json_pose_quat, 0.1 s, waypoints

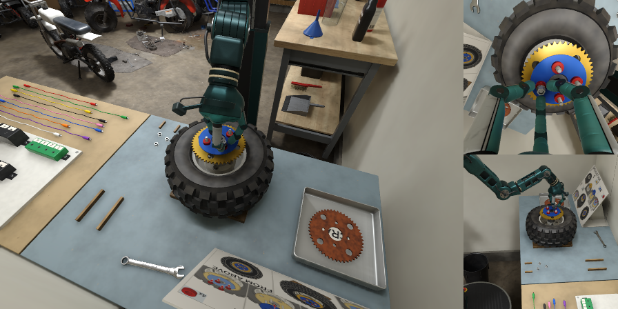R 595 78 222, 0 0 -100, -100 2 0, 24, tips 0 -20 153, 18 10 153, -17 10 153. Base. Camera 954 175 615, -63 -13 -77, -22 98 1
{"arm": {"position": [0.595, 0.078, 0.222], "rotation": [0.001, 0.701, -0.713, 0.000], "gripper": 0.024, "thumb": [0.000, -0.020, 0.153], "index": [0.018, 0.010, 0.153], "middle": [-0.017, 0.010, 0.153]}, "base": [0.000, 0.000, 0.000]}

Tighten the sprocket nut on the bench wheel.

{"arm": {"position": [0.595, 0.078, 0.223], "rotation": [0.002, 0.696, -0.718, -0.002]}, "base": [-0.001, 0.000, 0.000]}
